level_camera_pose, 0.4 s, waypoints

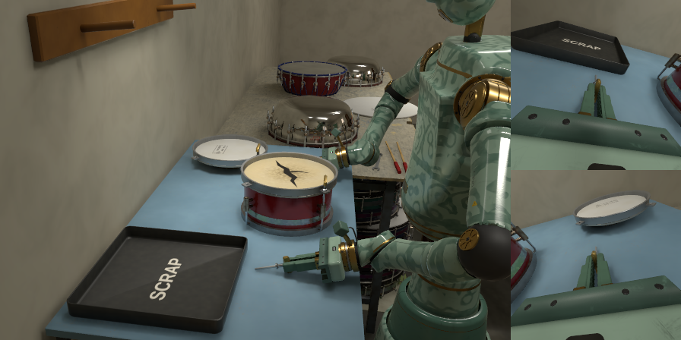R 164 619 1513, -95 29 13, 14 1 99, 7. L 88 626 942, -95 27 14, 14 -1 99, 7. Base. Camera 649, 1 39 92, 100 -2 0
R541655628405529513514501599007 L522656485405527514514499599007 B500500500

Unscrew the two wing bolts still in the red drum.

R541655628405529513514501599035 L522656485405528514514499599035
